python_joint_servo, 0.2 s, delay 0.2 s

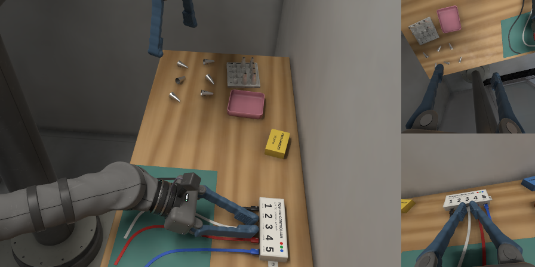R joints 13 42 -31 94 159 36 51, 668 -354 21, 93 -2 -37, -2 -100 0, 8. L joints 96 15 -91 95 131 -109 88, 491 -16 223, 0 0 -100, -45 -89 0, 124. Camera 595 -772 683, -4 71 -71, 100 6 1
right.servo_j([0.230, 0.725, -0.539, 1.644, 2.771, 0.633, 0.897])
right.gripper.move(0.008)
left.servo_j([1.670, 0.261, -1.593, 1.650, 2.279, -1.904, 1.537])
left.gripper.move(0.124)

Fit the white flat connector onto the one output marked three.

right.servo_j([0.232, 0.726, -0.540, 1.642, 2.775, 0.632, 0.897])
right.gripper.move(0.023)
left.servo_j([1.670, 0.261, -1.594, 1.649, 2.279, -1.904, 1.537])
